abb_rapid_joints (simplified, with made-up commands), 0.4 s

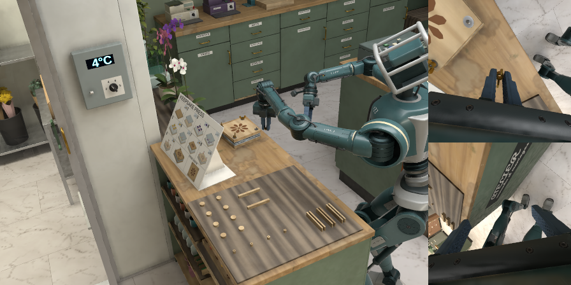R joints 93 44 -95 91 -57 70 -153, 470 -108 963, -16 55 -82, 19 -80 -57, 110. L joints 87 1 -69 41 72 -101 136, 608 54 980, 1 0 -100, -99 -15 -1, 13. Torso joints 366. Base. Camera -243 1588 2034, 51 -67 -54, -83 -56 -9
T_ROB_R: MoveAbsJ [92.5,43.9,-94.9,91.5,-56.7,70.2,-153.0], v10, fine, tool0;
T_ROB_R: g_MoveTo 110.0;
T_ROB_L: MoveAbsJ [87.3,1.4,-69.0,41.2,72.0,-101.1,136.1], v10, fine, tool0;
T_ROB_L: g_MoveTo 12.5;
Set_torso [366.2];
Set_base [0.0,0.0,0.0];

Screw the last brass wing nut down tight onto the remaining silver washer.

T_ROB_R: MoveAbsJ [92.2,43.7,-94.9,90.7,-56.5,70.4,-153.6], v40, fine, tool0;
T_ROB_L: MoveAbsJ [87.5,0.4,-69.2,39.0,71.9,-100.7,135.1], v40, fine, tool0;
T_ROB_L: g_MoveTo 0.0;
Set_base [15.3,-9.4,0.0];
